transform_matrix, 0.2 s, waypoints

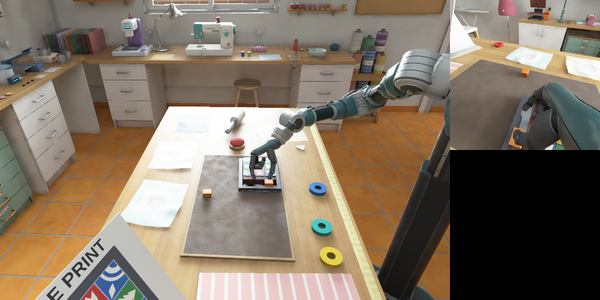R 277 -511 64, 46 31 -83, 56 -83 0, 23, tips 15 21 124, 15 73 125, 6 44 74, -10 40 66, -21 39 59. Base. Camera 1010 -97 702, -66 -52 -54, -61 79 -2
matrix: 0.688 0.565 0.455 0.277 0.472 -0.825 0.310 -0.511 0.551 0.002 -0.835 0.064; gripper: 0.023; thumb: 0.015 0.021 0.124; index: 0.015 0.073 0.125; middle: 0.006 0.044 0.074; ring: -0.010 0.040 0.066; little: -0.021 0.039 0.059
base: 0.000 0.000 0.000

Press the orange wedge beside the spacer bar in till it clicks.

matrix: 0.697 0.551 0.459 0.277 0.462 -0.834 0.302 -0.511 0.549 0.001 -0.836 0.064; thumb: 0.015 0.020 0.124; index: 0.015 0.071 0.125; middle: 0.006 0.044 0.073; ring: -0.010 0.040 0.065
base: 0.000 0.001 0.000
